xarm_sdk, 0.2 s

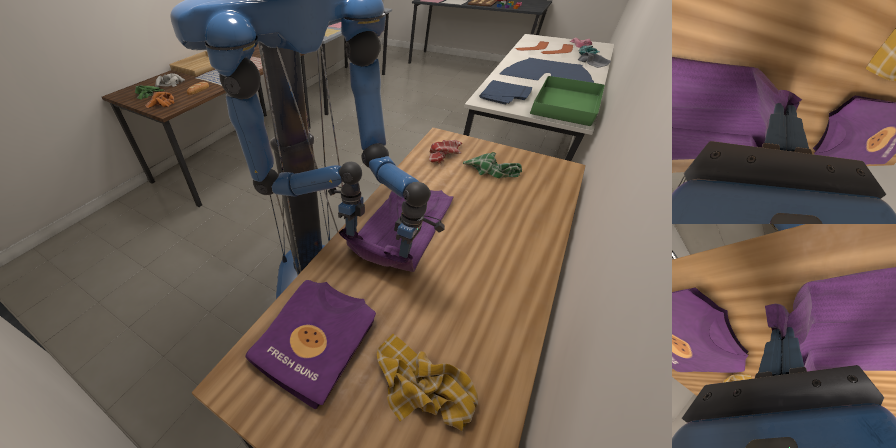R 354 -22 936, 17 -11 -98, -42 89 -17, 6. L 539 67 937, 7 -15 -99, 42 -89 17, 5. Base. Camera 1084 -512 1798, -63 37 -68, 53 85 -4
right.set_servo_cartesian([353.6, -21.6, 936.2, -170.3, 6.1, -153.9])
right.set_gripper_position(52)
left.set_servo_cartesian([538.9, 66.8, 937.1, 170.4, -0.1, 25.5])
left.set_gripper_position(41)
base.move(0.0, 0.0, 0.0)

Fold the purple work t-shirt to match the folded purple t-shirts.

right.set_servo_cartesian([352.6, -19.1, 936.7, -170.0, 6.1, -153.9])
right.set_gripper_position(65)
left.set_servo_cartesian([538.0, 69.1, 937.4, 170.1, -0.1, 25.5])
left.set_gripper_position(0)
base.move(-16.1, 35.0, 0.1)
